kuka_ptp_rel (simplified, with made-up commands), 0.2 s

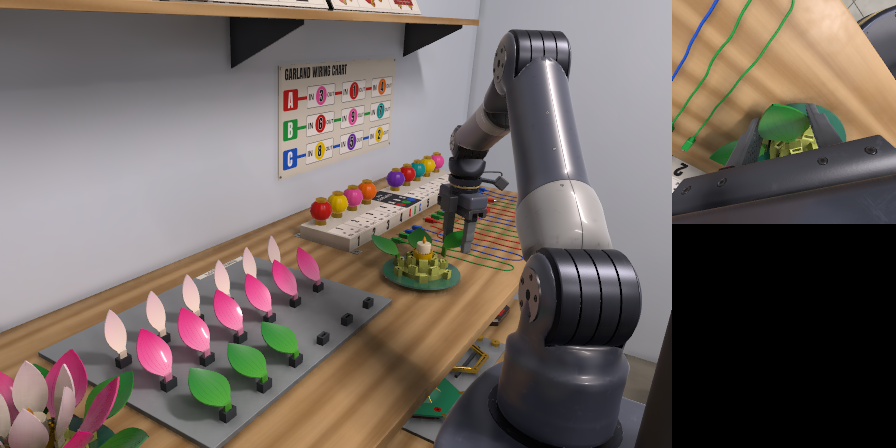R joints 55 52 64 1 63 65, 383 -454 70, 1 1 -100, -87 50 -1, 55. Torso joints 470. Base. Camera -26 664 525, 51 -79 -34, -83 -56 4

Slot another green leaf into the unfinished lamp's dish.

PTP_REL {A1 0.24, A2 0.58, A3 -0.58, A4 0.11, A5 0.55, A6 -0.78}
GRIP(49.9)
